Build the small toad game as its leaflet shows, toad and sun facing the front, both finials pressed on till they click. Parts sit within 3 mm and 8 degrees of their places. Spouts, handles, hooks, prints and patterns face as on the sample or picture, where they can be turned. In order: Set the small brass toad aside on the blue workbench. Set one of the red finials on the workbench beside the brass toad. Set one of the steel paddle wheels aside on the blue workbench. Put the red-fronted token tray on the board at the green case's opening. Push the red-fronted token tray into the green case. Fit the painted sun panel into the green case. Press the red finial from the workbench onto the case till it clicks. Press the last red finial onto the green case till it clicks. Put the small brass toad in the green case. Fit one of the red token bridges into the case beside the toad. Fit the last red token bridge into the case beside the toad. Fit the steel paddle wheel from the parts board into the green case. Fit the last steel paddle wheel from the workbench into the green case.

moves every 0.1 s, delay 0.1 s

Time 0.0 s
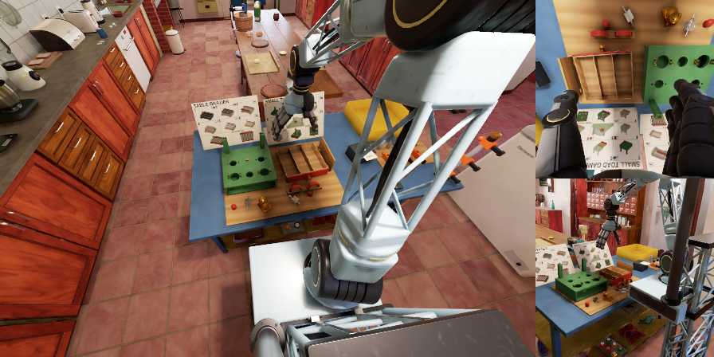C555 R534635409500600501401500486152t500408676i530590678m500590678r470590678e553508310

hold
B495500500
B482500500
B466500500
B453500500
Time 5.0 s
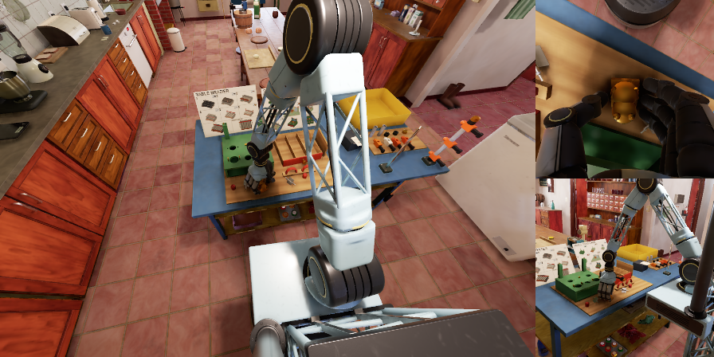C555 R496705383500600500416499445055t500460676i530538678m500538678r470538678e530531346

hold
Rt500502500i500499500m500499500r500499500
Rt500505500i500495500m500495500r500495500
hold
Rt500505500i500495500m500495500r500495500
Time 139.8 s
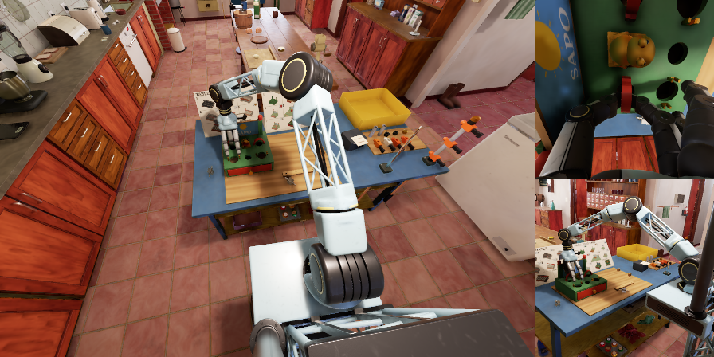C555 R453683441501600491519491402000t500488676i530599674m500507678r470600674e531567376

R499506498
R499505497
R499504497
R500502498
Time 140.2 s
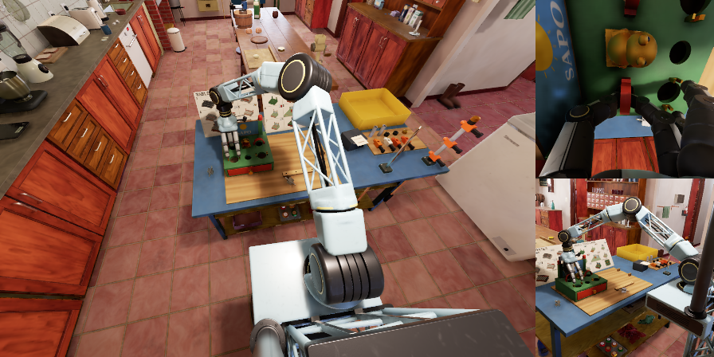C555 R453686440501600491519491402000t500488676i530599674m500507678r470600674e531567376

R500501499
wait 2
Ri500501500m500494497
Rt500501499i500506497m500498498r500506497
Rt500493500i500516491m500508500r500515491
Rt500487500i500516490m500515501r500516490
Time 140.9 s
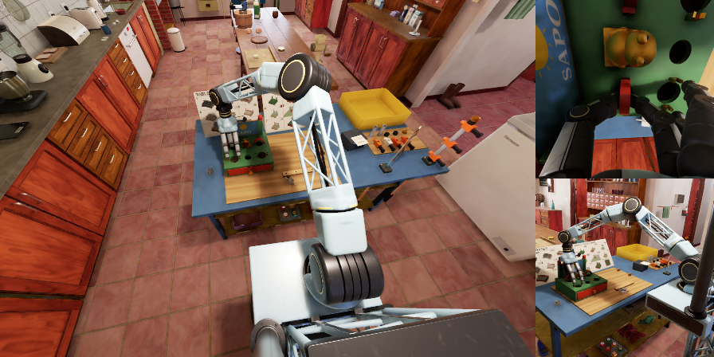C555 R453686439501600491519491402000t500488675i530601673m500507677r470601673e531567376

Ri500515489m500515501r500516489
Ri500507494m500510501r500513490
Ri500507494m500504500
Ri500506495
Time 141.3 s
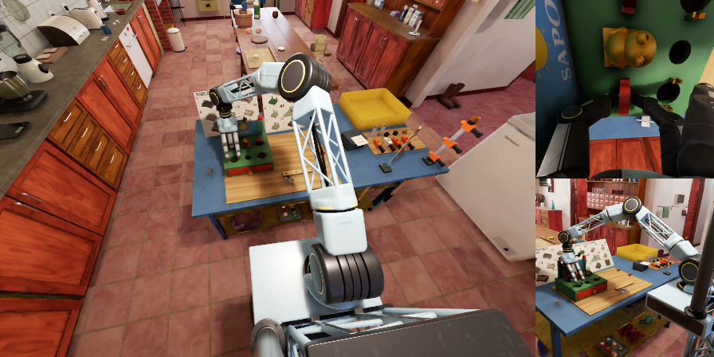C555 R453686439501600491519491402021t500477675i530616665m500522678r470620661e531567376

R500498501t500497501i500505496r500502498
R499490501502500500500i500505496
R498481501504500501500i500505496
R497478500505499501500i500505496
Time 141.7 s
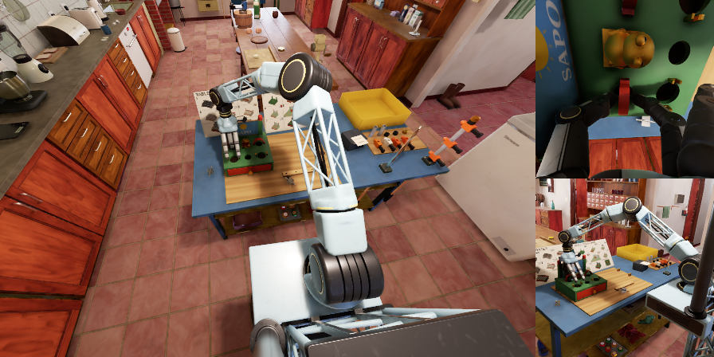C555 R453685439501600492519492402024t500475676i530620661m500523678r470624657e531566376

R498482499504499501500
R500487499503500500500
R502489498503500500500t500499500i500502498
R502493498t500500499
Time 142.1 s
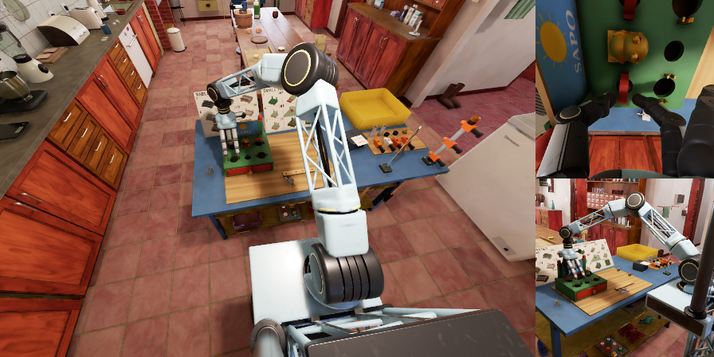C555 R453678439500600498519498402025t500474676i530623659m500523678r470625657e532560372

Rt500501500
hold
R500500500t500501500
hold
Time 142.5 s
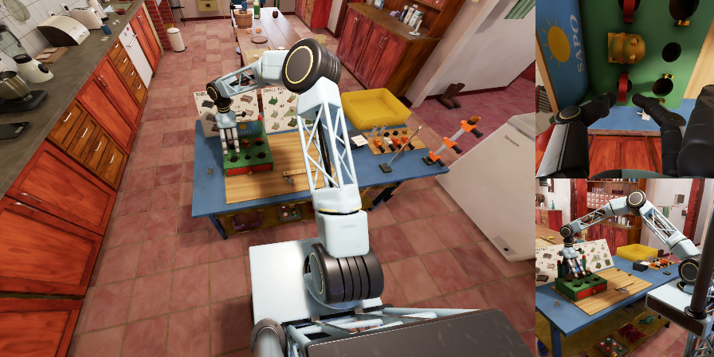C555 R453676439500600500519500402025t500475676i530623659m500523678r470625657e533558371

hold
Rt500502500i500502498m500499500
Rt500505500m500495500
Rt500505500
Rt500505500m500495500
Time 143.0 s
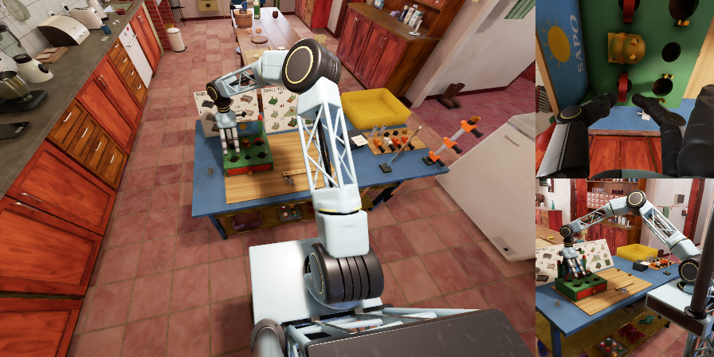C555 R453676439500600500519500402022t500477676i530622659m500522678r470625657e533558371

Rt500505500m500495500
Rt500505500m500495500
Rt500505500m500495500
Rt500505500m500495500
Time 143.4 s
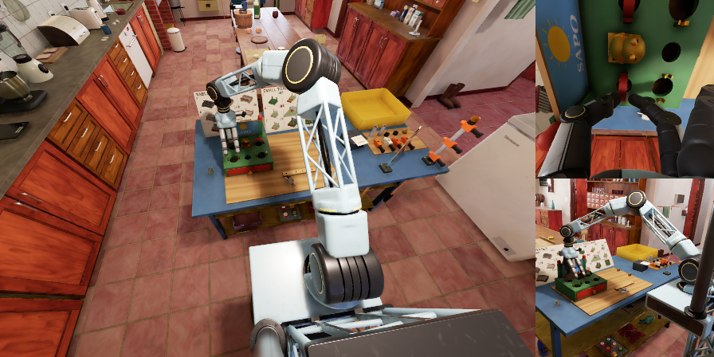C555 R453676439500600500519500402010t500482676i530622659m500515678r470625657e533558371

Rt500505500m500495500
Rt500505500m500495500
Rt500501500m500499500
R499500500t500504499i500501499m500494498r500498502
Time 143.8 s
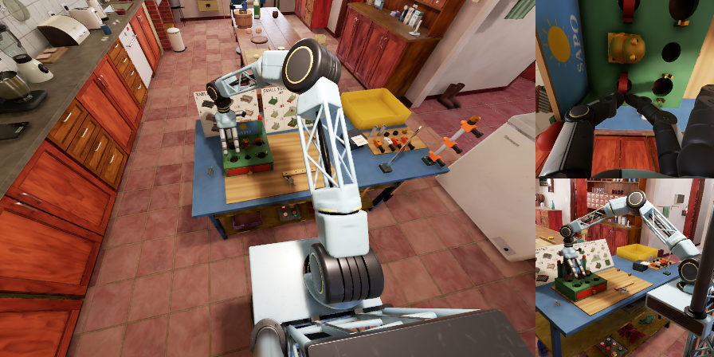C555 R453676439500600500519500402000t500488676i530622659m500510678r470625657e533558371

R498500501t500507497i500498502m500489495r500494505
R499502501t500510496i500494505m500485493r500493506
R500504500t500505498i500489508m500493497r500492506
R501505499t500502499i500492506m500496499r500492506
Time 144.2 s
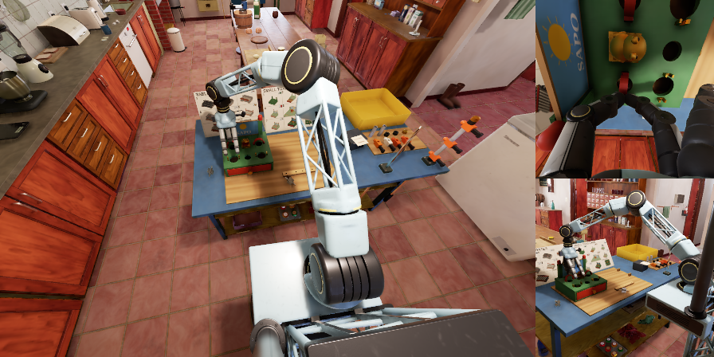C555 R452676439500600499519500402000t500489676i530619662m500508677r470620661e532558371

R502504498i500499501m500497499r500492506
R502504498t500503499i500506496m500495498r500493505
R502506499t500507497m500489495r500494504
R500507499t500510496i500501499m500485493r500493504
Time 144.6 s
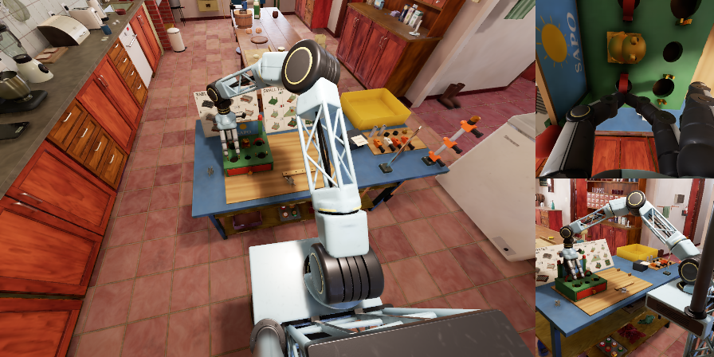C555 R453678439500600500519500402000t500489676i530611668m500509678r470611667e533558371

R500508499t500509496i500497502r500492505
R500509499i500495503r500492505
Ri500494504r500492504
R500501501500500500500i500493504r500495502
